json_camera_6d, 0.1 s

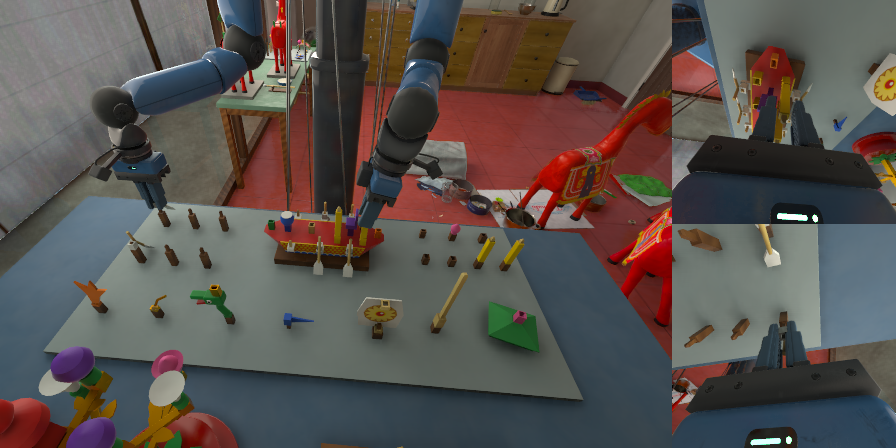R -427 -52 714, -4 75 66, -100 -8 3, 11. L 62 -16 613, -25 69 68, -7 69 -72, 24. Base. Camera 560, 4 -72 -69
{"right": {"position": [-0.427, -0.052, 0.714], "rotation": [-0.070, 0.654, -0.753, -0.997, -0.077, 0.026], "gripper": 0.011}, "left": {"position": [0.062, -0.016, 0.613], "rotation": [0.967, 0.225, 0.122, -0.069, 0.688, -0.722], "gripper": 0.024}, "base": [0.000, 0.000, 0.000]}

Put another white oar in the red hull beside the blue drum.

{"right": {"position": [-0.418, -0.071, 0.692], "rotation": [-0.008, 0.657, -0.754, -0.999, -0.034, -0.019], "gripper": 0.008}, "left": {"position": [0.062, -0.016, 0.612], "rotation": [0.967, 0.225, 0.122, -0.069, 0.688, -0.722], "gripper": 0.028}, "base": [0.000, 0.000, 0.000]}
